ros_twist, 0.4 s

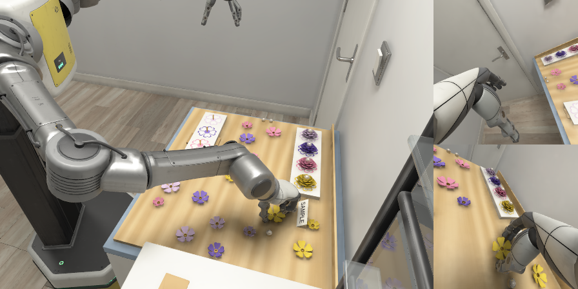R 740 -441 28, 1 0 -100, 91 41 1, 55, tips 13 14 134, 26 85 135, 7 85 135, -11 43 71. L 642 189 336, 0 0 -100, -100 0 0, 104, tips 9 10 133, 25 -112 135, 6 -113 135, -11 -113 131. Base. Camera 524 -952 702, 8 77 -64, 100 -9 1

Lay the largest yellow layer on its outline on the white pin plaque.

right_twist: {linear: {x: 0.002, y: 0.001, z: -0.002}, angular: {x: 0.00, y: 0.00, z: 0.00}}
right_gripper: {position: 0.051}
right_thumb: {thumb_x: -0.002, thumb_y: -0.002, thumb_z: 0.000}
right_index: {index_x: 0.000, index_y: 0.005, index_z: 0.000}
right_middle: {middle_x: 0.000, middle_y: -0.001, middle_z: 0.000}
right_ring: {ring_x: 0.000, ring_y: 0.000, ring_z: -0.004}
left_twist: {linear: {x: 0.000, y: 0.000, z: 0.000}, angular: {x: 0.00, y: 0.00, z: 0.00}}
left_gripper: {position: 0.104}
left_thumb: {thumb_x: 0.000, thumb_y: 0.000, thumb_z: 0.000}
left_index: {index_x: 0.000, index_y: 0.000, index_z: 0.000}
left_middle: {middle_x: 0.000, middle_y: 0.000, middle_z: 0.000}
left_ring: {ring_x: 0.000, ring_y: 0.000, ring_z: 0.000}
cmd_vel: {linear: {x: 0.000, y: 0.000}, angular: {z: 0.000}}
